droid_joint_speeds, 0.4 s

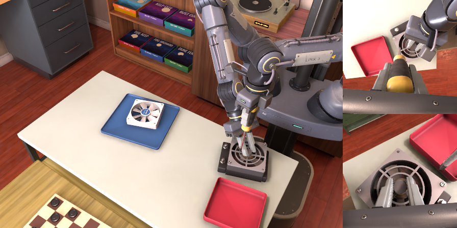R joints 15 32 24 123 10 7 -70, 440 -56 82, 31 56 -77, 87 -49 0, 24. L joints -34 48 13 54 -24 93 -61, 491 -73 283, 0 0 -100, -96 27 0, 31. Torso joints 499. Base. Camera 1164 60 963, -60 -36 -72, -51 86 0

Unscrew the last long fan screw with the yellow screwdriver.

[0.00, 0.00, 0.00, 0.00, 0.00, 0.00, 0.00, 0.91, 0.13, 0.22, 0.36, -0.16, -0.29, 0.03, -2.01, 0.85, 0.000, 0.000, 0.000, 0.000]
